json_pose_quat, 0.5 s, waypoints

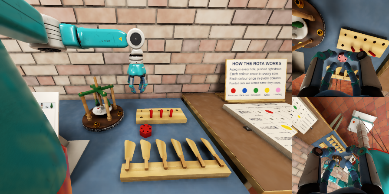R 299 -298 1256, 11 40 -91, -87 48 11, 40, tips 0 -26 123, 27 0 123, 0 27 123, -27 0 123. L 417 413 972, 0 1 -100, 96 29 1, 30, tips 0 22 123, 22 0 123, 0 -21 123, -21 0 123. Base. Head 46 28. Camera 139 66 1165, 61 64 -47, 72 -70 0
{"right": {"position": [0.299, -0.298, 1.256], "rotation": [0.150, -0.487, 0.847, 0.151], "gripper": 0.040, "thumb": [0.000, -0.026, 0.123], "index": [0.027, 0.000, 0.123], "middle": [0.000, 0.027, 0.123], "ring": [-0.027, 0.000, 0.123]}, "left": {"position": [0.417, 0.413, 0.972], "rotation": [0.002, -0.597, -0.802, -0.005], "gripper": 0.030, "thumb": [0.000, 0.022, 0.123], "index": [0.022, 0.000, 0.123], "middle": [0.000, -0.021, 0.123], "ring": [-0.021, 0.000, 0.123]}, "base": [0.000, 0.000, 0.000], "head": [0.802, 0.487]}

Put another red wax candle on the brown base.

{"right": {"position": [0.299, -0.299, 1.256], "rotation": [0.149, -0.487, 0.847, 0.152]}, "left": {"position": [0.461, 0.354, 0.885], "rotation": [-0.003, -0.633, -0.774, 0.000], "index": [0.021, 0.000, 0.123], "middle": [0.000, -0.022, 0.123], "ring": [-0.022, 0.000, 0.123]}}
